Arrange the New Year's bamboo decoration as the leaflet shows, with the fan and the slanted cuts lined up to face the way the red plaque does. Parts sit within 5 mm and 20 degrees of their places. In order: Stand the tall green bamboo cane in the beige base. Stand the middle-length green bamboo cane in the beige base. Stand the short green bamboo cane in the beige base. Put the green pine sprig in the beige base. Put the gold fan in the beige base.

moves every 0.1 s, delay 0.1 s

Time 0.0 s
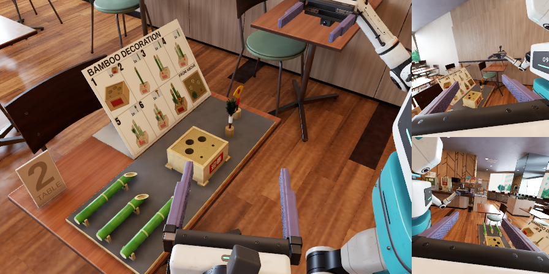C542 R563595455438507422421502562128e651636470 L513595337511507599599498489128e556643249

hold
B501500497
B502500488
B505500475
R501500501 L500500501 B507500463
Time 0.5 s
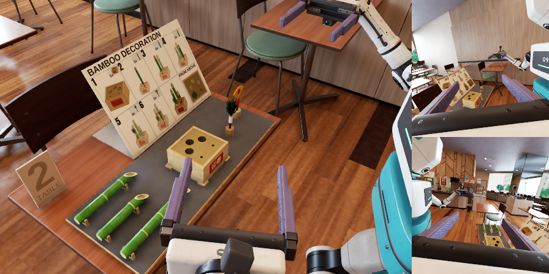C542 R565595457437507423423502564128e653636470 L513595339513507599599498487128e554643250

B510500452
L500500501 B512499443
B513499435
L500500501 B514499429
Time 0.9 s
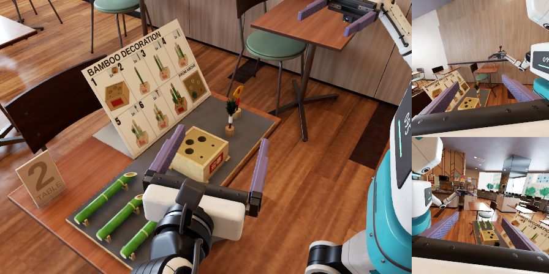C542 R578595466425507434434502575128e666636466 L508595359528507596596498472128e537643262

R501500500 B515499425
B515499424
B515499425
B514499427
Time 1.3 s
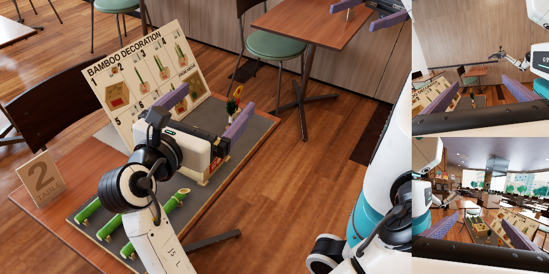C542 R601595476412507453453502588128e685636456 L508595387549507587587498451128e514643286

L500500500500500500500 B513499431
B512499437
B511499446
B509500456
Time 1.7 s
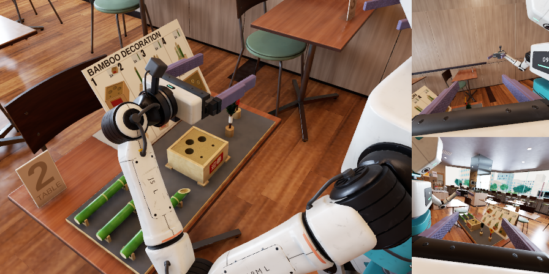C542 R622595480404507471471502596128e701636443 L513595412566507575575498434128e498643313

R499500500 B507500467
B504500479
R499500500 L499500499 B502500491
L499500498
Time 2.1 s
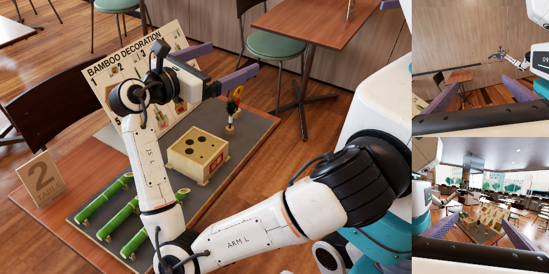C542 R631595481402507480480502598128e708636435 L517595422573507569569498427128e492643327

hold
hold
R500500500
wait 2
L499504499496501503460
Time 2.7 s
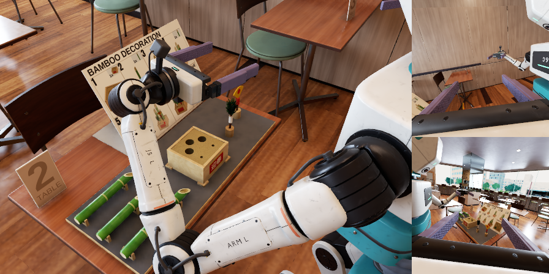C542 R631595480402507480480502598128e708636435 L516595422572507569569498428128e492643327

L498508497492503507460
L496510496489504509460
L496512496487504510500
L495513495487503512460
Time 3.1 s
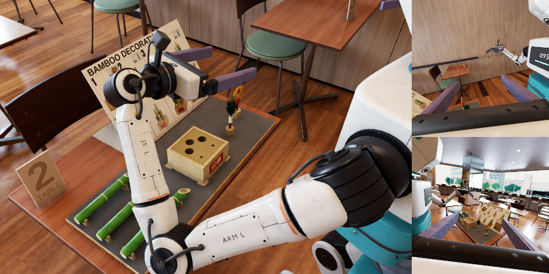C542 R631595480402507480480502598128e708636435 L516598420574520564566496425114e488637328

L494514494487503512460
L494514494486503512466
L494513494485503512500
L494513493486503512500
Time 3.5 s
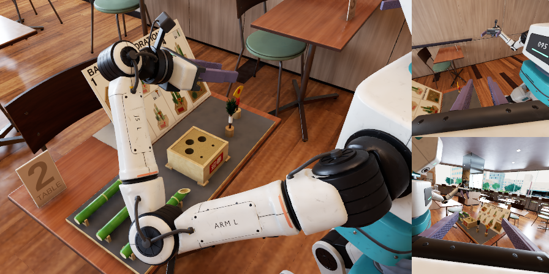C542 R631595480402507480480502598128e708636435 L513604418571545554563492423040e482627331

L493513492486503512500e491472505
L492513492486502512500e491469500
L492512491486502512500e492467500
L492513491486502511500e494469502
